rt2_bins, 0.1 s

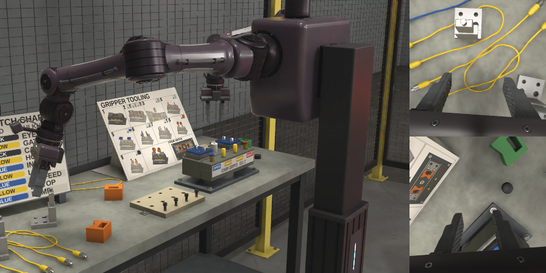R 550 -289 162, 0 0 -100, -70 -71 0, 38. L 458 606 148, 13 29 -95, 88 -47 -2, 68. Base. Camera -738 1449 657, 59 -77 -25, -79 -61 1

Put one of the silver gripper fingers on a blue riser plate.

0 128 128 128 128 128 128 166 128 142 124 129 126 132 98 128 128 128
